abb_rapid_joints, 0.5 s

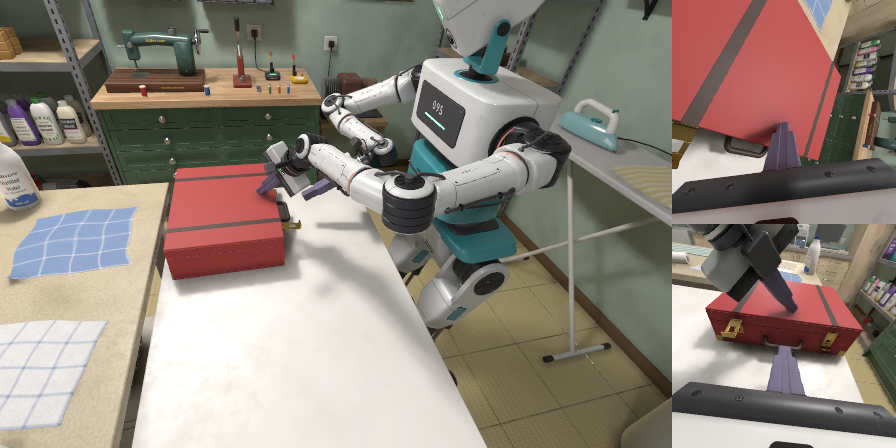R joints 60 33 -101 136 -7 -105 99, 439 -105 91, 87 -2 -49, -2 -100 0, 0. L joints 85 15 -95 88 -115 46 122, 566 -113 118, 42 -52 -74, 46 -58 67, 0. Torso joints 345. Base. Camera 618 729 681, -24 -74 -63, -96 26 7
T_ROB_R: MoveAbsJ [59.7,33.0,-101.1,136.4,-6.8,-105.1,98.6], vmax, fine, tool0;
T_ROB_R: g_MoveTo 0.0;
T_ROB_L: MoveAbsJ [85.4,15.0,-94.9,88.1,-115.4,45.8,121.6], vmax, fine, tool0;
T_ROB_L: g_MoveTo 0.0;
Set_torso [344.9];
Set_base [0.0,0.0,0.0];

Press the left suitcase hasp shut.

T_ROB_R: MoveAbsJ [60.0,20.8,-97.7,130.0,-3.1,-110.5,97.0], vmax, fine, tool0;
T_ROB_R: g_MoveTo 2.9;
T_ROB_L: MoveAbsJ [85.3,14.8,-95.0,87.8,-114.8,45.9,121.2], vmax, fine, tool0;
T_ROB_L: g_MoveTo 1.1;
Set_torso [343.7];
